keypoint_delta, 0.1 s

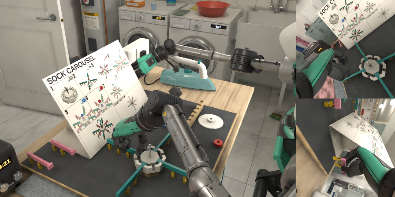R -73 565 1136, -72 61 32, -40 1 -92, 3, tips 16 38 123, 24 56 125, 6 55 125, -10 40 63, -21 39 56. L -45 515 573, 0 100 1, 87 0 -50, 25, tips 14 -27 124, 24 -67 126, 6 -67 126, -10 -40 66, -21 -39 60. Base. Camera 648, 0 52 86, 100 0 0

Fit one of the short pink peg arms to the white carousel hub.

R500484500498500495501500504t502520492i497489496m499489495r500500497l500500498 L500500500t500501500i500500500m500500500r500500499l500500500 B500500500
